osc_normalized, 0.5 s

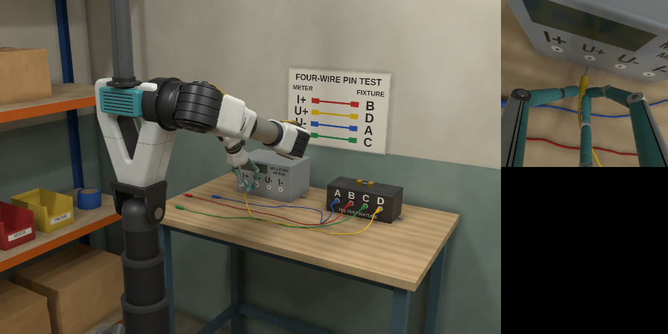R 651 43 54, 48 -3 -88, -24 -97 -10, 4, tips 0 -14 198, 6 4 199, -2 4 196. Base. Camera -990 -990 716, 81 51 -28, 53 -85 0

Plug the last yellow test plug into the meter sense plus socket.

[0.117, -0.002, 0.002, 0.006, 0.008, -0.027, 0.79, 0.000, 0.000, 0.000, 0.000, 0.000, 0.000, 0.000, 0.000, 0.000, 0.000, 0.000, 0.000]
